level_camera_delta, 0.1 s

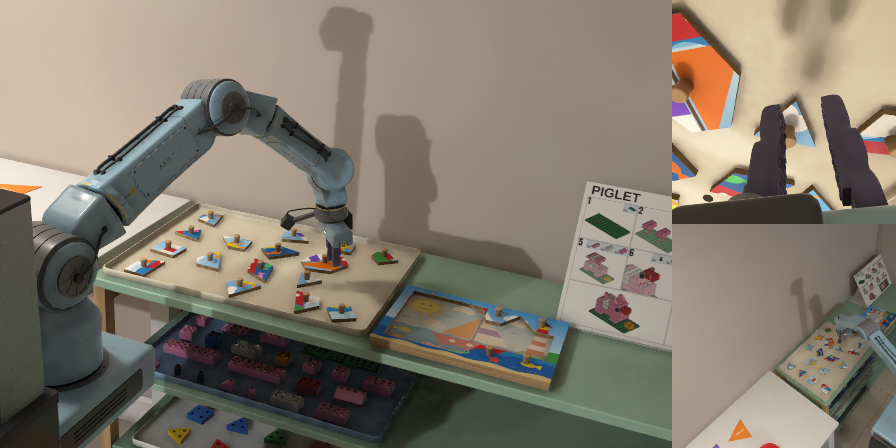R 44 791 1688, 9 100 3, 33 0 -94, 22. Base. Camera 859, 3 39 92, 100 -7 0

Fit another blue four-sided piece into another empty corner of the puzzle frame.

R463501537498504503500 B500500500
